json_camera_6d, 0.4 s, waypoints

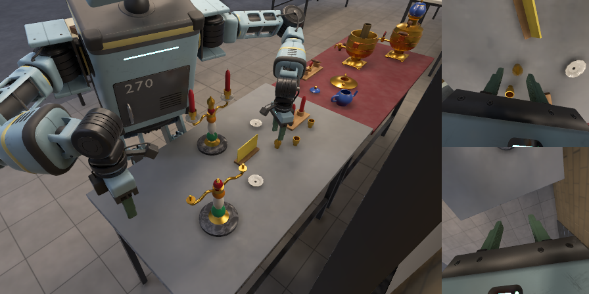R -219 130 631, 0 74 67, 62 53 -58, 54. L 231 -57 1114, 0 73 68, -24 -66 71, 49. Base. Camera 1565, 0 -73 -68
{"right": {"position": [-0.219, 0.130, 0.631], "rotation": [0.785, -0.415, 0.460, 0.619, 0.527, -0.582], "gripper": 0.054}, "left": {"position": [0.231, -0.057, 1.114], "rotation": [-0.970, 0.165, -0.179, -0.244, -0.658, 0.712], "gripper": 0.049}, "base": [0.000, 0.000, 0.000]}

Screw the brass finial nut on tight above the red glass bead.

{"right": {"position": [-0.219, 0.130, 0.631], "rotation": [0.785, -0.414, 0.461, 0.619, 0.528, -0.581], "gripper": 0.054}, "left": {"position": [0.241, -0.061, 1.127], "rotation": [-0.970, 0.167, -0.177, -0.244, -0.659, 0.712], "gripper": 0.049}, "base": [0.000, 0.000, 0.000]}
